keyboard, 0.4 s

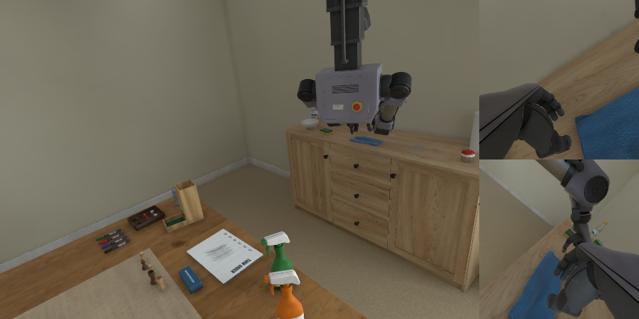R 821 786 2027, -3 100 5, -61 -6 79, 34, tips 15 23 124, 23 71 125, 5 71 126, -11 40 66, -27 38 60. L 739 835 2190, 3 100 -1, -70 2 -71, 35, tips 15 -22 124, 23 -71 125, 5 -72 125, -11 -40 66, -27 -38 59. Base. Camera 1737, -6 39 92, 99 16 0

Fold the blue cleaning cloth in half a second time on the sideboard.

R> a17 f37 w35 k2 q1 l1
